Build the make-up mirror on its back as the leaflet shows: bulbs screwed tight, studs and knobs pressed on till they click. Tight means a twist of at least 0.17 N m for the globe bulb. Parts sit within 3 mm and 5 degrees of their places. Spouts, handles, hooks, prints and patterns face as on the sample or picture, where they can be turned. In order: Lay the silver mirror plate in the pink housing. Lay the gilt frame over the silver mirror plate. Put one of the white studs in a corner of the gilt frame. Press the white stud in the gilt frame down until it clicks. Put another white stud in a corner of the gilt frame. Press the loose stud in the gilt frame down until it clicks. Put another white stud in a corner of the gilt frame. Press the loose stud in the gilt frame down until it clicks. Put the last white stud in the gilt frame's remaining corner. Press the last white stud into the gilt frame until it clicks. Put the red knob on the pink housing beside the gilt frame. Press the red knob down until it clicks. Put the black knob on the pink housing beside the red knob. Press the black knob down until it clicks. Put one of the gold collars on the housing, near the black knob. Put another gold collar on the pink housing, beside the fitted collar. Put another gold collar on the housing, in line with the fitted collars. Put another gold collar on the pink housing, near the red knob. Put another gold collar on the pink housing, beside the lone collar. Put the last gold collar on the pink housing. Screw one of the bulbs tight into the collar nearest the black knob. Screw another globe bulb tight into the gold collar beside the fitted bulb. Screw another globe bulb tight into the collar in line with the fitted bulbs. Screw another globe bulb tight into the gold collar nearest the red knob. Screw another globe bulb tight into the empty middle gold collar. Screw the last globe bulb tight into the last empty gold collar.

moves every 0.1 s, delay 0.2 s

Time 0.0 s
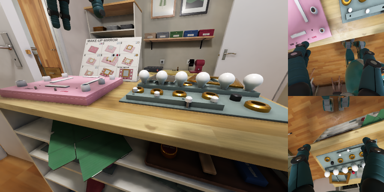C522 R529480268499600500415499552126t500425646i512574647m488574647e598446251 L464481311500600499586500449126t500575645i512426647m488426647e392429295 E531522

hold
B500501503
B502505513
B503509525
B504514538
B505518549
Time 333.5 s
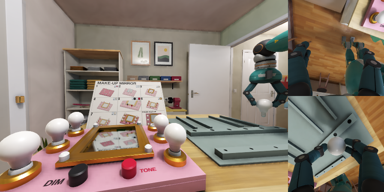C501 R627507358500600501584501445041t500471645i512528646m488529647e624451283 L410489254500600499594500535126t500575645i512426647m488426647e378434188 E480502

R456498495500482501500
R456500495500482500500
R456500496500482500500
R456500496499482501500
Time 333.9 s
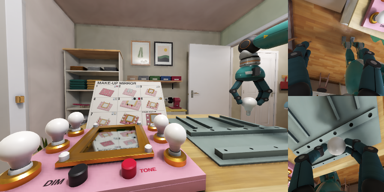C501 R608506355500600501595501470041t500471645i512528646m488529647e624450282 L410489254500600499594500535126t500575645i512426647m488426647e377434188 E480502

R456500496499482501500
R456500496500482500500
R456500497500482500500e490504516
R455500497500482501500
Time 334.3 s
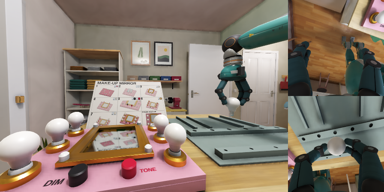C501 R588506353500600500600500497041t500471645i512528646m488529647e622452287 L410489254500600499594500535126t500575645i512426647m488426647e377434188 E480502

R455500497500482501500
R456501497500482500500
R456500497500482500500
R456500498500482500500
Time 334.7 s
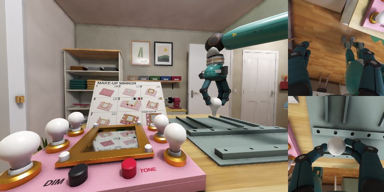C501 R568506352499600501597500525041t500471645i512528646m488529647e617455295 L410489254500600499594500535126t500575645i512426647m488426647e377434188 E480502

R456500498500482501500
R456500498500482501500e475504522
R456501498500482500500
R456501498500482500500
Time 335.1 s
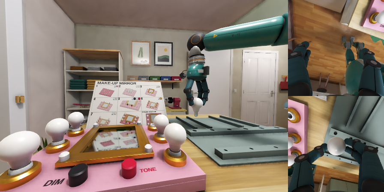C501 R549506351499600501586500550041t500471645i512528646m488529647e607458305 L410489254500600499594500535126t500575645i512426647m488426647e377434188 E480502

R456503498500482500500
R456504499500482500500
R456505499500482500500
R460506500500484500500
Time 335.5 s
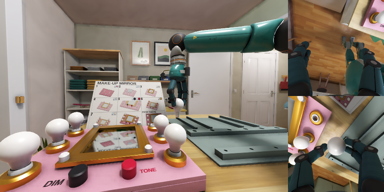C501 R529507350499600501569500572041t500471645i512528646m488529647e594461314 L410489254500600499594500535126t500575645i512426647m488426647e378434188 E480502

R466508500500486501500
R475509500500489501500
R484509500500493500500
R492505499
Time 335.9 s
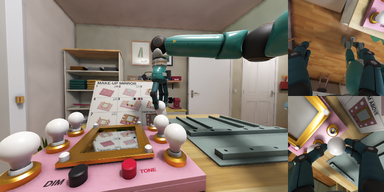C501 R512509350499600500549500587041t500471645i512528646m488529647e580464321 L410489254500600499594500535126t500575645i512426647m488426647e378434188 E480502

R498502500
R501500500501500501500
R501500500
R500500500500500500500
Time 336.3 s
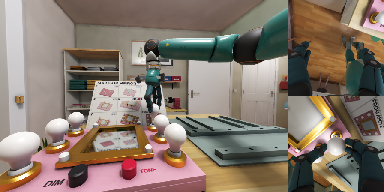C501 R507512349500600500544500590041t500471645i512528646m488529647e576466322 L410489254500600499594500535126t500575645i512426647m488426647e378434187 E480502

hold
hold
R500501500
R500502500
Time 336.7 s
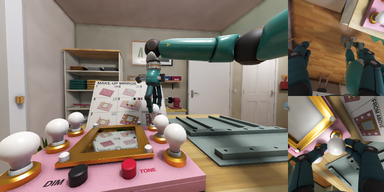C501 R507512349499600500544500590041t500471645i512528646m488529647e576466322 L410489254500600499594500535126t500575645i512426647m488426647e378434188 E480502

R500504500
R500505500499500500500
R500505500
R500505500
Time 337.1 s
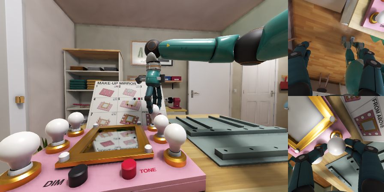C501 R508513349499600500544500590041t500471645i512528646m488529647e576466322 L410489254500600499594500535126t500575645i512426647m488426647e378434188 E480502

R500506500
R500505500
R500503500
hold
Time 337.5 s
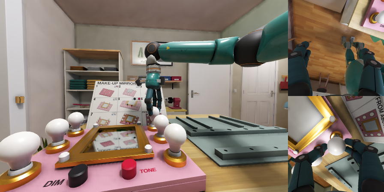C501 R507515349499600500544501590041t500471645i512528646m488529647e576467322 L410489254500600499594500535126t500575645i512426647m488426647e378434187 E480502

hold
R500501500500519499500t500514496i500490498m500488497e500496500
R499501500500539499500
R499501500500548500500i500489498
R500501500500551500500
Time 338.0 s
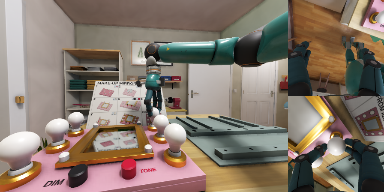C501 R507516350500600500553501585041t500471645i512528646m488529646e576467322 L410489254500600499594500535126t500575645i512426647m488426647e377434188 E480502

R500501500500551500500
R500501500500551499500
R500501500500552499500
R500501500500552500500
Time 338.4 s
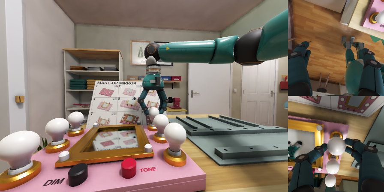C501 R507516350499600500597501526040t500471645i512528646m488529646e576466322 L410488254500600499594500535126t500575645i512426647m488426647e377434188 E480502

R500501500500551500500e501495499
R500501500500551499500
R500501500500552499500
R500501500500552500500
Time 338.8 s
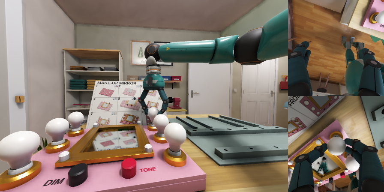C501 R507516350499600500587500451040t500471645i512528646m488528646e577465322 L410488254500600499594500535126t500575645i512426647m488426647e377434188 E480502

R500501499500551500500
R500501499500551500500
R499501499500551499500
R499501500500552499500
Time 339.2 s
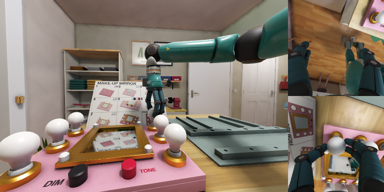C501 R508516350499600500528500404040t500471645i512528646m488528646e577465322 L410489254500600499594500535126t500575645i512426647m488426647e378434188 E480502

R499501500500552500500
R499501499500551500500e502496499
R499501499500551500500
R499501500500552500500
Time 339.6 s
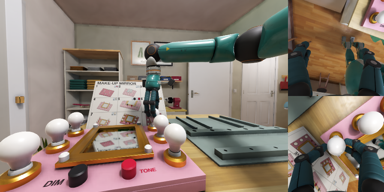C501 R508516350500600500452500412040t500471645i512528646m488528646e577464322 L410489254500600499594500535126t500575645i512426647m488426647e377434188 E480502

R499501500500552500500
R500501500500549500500t500511497i500493498m500492498
R499501500500535500500t500504499i500497499m500497499
R499501500500519500500t500499500i500501500m500501500
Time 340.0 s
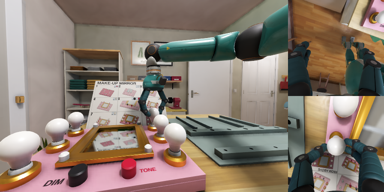C501 R508516350500600500405500470040t500471645i512528646m488528646e577463322 L410489254500600499594500535126t500575645i512426647m488426647e377434188 E480502

R500500500500501500500t500498500i500502500m500502500
R500500500500484500500t500497500i500504500m500504500
R500500500500466500500t500497500i500504500m500504500
R500500501500452501500t500497500
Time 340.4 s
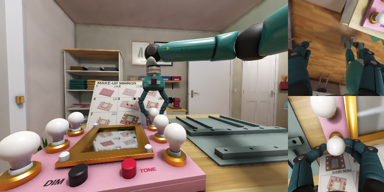C501 R508516350500600500400500501044t500468645i512529646m488529646e577463321 L410489254500600499594500535126t500575645i512426647m488426647e377434188 E480502

R500500501500446501500t500499500i500503500m500502500e500499500
R500500501500445500500t500499500m500502500
R499499500500445500500
R499500500500445500500
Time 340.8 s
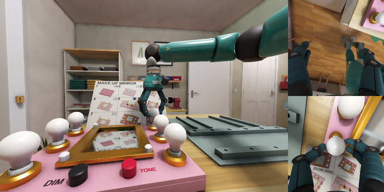C501 R508517350499600500419499441050t500465645i512533646m488533646e577463321 L410489254500600499594500535126t500575645i512426647m488426647e377434188 E480502

R500500501500445500500
R500501500500445501500
R499500500500445501500
R499500500500445500500
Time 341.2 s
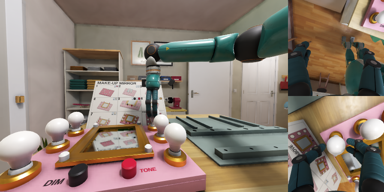C501 R508516350500600500489500401052t500465645i512534646m488534646e576464322 L410488254500600499594500535126t500575645i512426647m488426647e377434188 E480502

R499500500500445500500
R500500499500445500500e500499500
R500500499500445500500
R500500500500445500500
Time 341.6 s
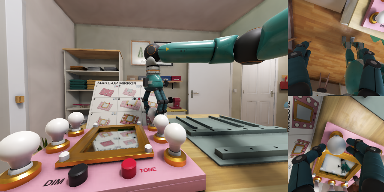C501 R507516350500600500566500425052t500465645i512534646m488534646e576466322 L410489254500600499594500535126t500575645i512426647m488426647e377434188 E480502

R500501500499445500500
R500500499499445500500
R500500499500445501500
R500500500500444501500
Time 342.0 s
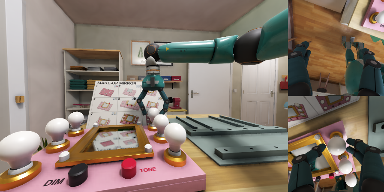C501 R507516350500600500600500497052t500465645i512534646m488534646e576466322 L410488254500600499594500535126t500575645i512426647m488426647e377434188 E480502

R501500500500444500500
R500500500500445500500e500498500
R500500500500445500500
R500499500500445501500
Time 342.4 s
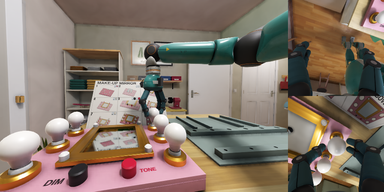C501 R507516350500600500569500572052t500465645i512534646m488534646e576467322 L410488254500600499594500535126t500575645i512426647m488426647e377434188 E480502

R501500500499445501500
R501500500500445500500
R500500500500445500500
R500501500500446500500
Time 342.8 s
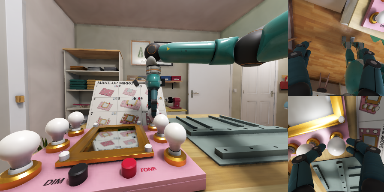C501 R508516350499600500494500600052t500465645i512534646m488534646e577467322 L410488254500600499594500535126t500575645i512426647m488426647e377434188 E480502

R500501500500451500500
R500500500500460500500t500504500i500496500m500496500
R500499500500479500500t500511500i500489500m500489500
R500500500500496500500t500503500i500497500m500498500
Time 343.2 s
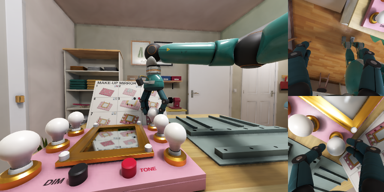C501 R508516350500600500425500566052t500465645i512534646m488534646e577468322 L410488254500600499594500535126t500575645i512426647m488426647e377434188 E480502

R500500500t500507498i500495499m500495499
Rt500512497i500493498m500492498
Rt500513497i500492498m500491498
Rt500515497i500490498m500489498
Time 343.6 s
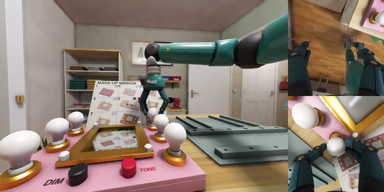C501 R508516349500600500414500552043t500469645i512529646m488530646e577468322 L410488254500600499594500535126t500575645i512426647m488426647e377434188 E480502

R500500500500504500500
R500500500500520500500i500490498
R499500500500537500500t500514496e499496500
R499500500500548500500
